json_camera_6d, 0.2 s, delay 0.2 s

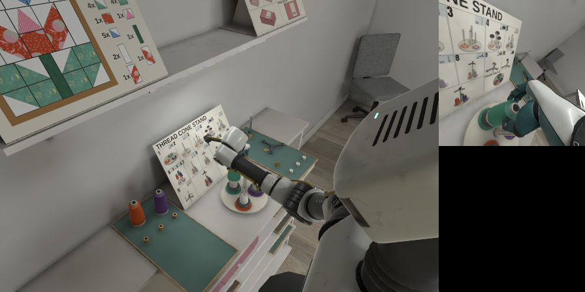R 61 68 1192, 0 80 60, 23 -59 78, 37, tips 14 20 124, 24 72 125, 6 73 125, -10 43 56, -22 42 51. Base. Camera 941, 1 -80 -61
{"arm": {"position": [0.061, 0.068, 1.192], "rotation": [-0.974, -0.140, 0.179, 0.227, -0.589, 0.776], "gripper": 0.037, "thumb": [0.014, 0.020, 0.124], "index": [0.024, 0.072, 0.125], "middle": [0.006, 0.073, 0.125], "ring": [-0.010, 0.043, 0.056], "little": [-0.022, 0.042, 0.051]}, "base": [0.000, 0.000, 0.000]}

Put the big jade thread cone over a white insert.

{"arm": {"position": [0.061, 0.098, 1.213], "rotation": [-0.974, -0.142, 0.178, 0.227, -0.590, 0.774], "gripper": 0.022, "thumb": [0.016, 0.034, 0.121], "index": [0.023, 0.065, 0.123], "middle": [0.006, 0.066, 0.123], "ring": [-0.011, 0.043, 0.056], "little": [-0.021, 0.041, 0.051]}, "base": [0.000, 0.000, 0.001]}
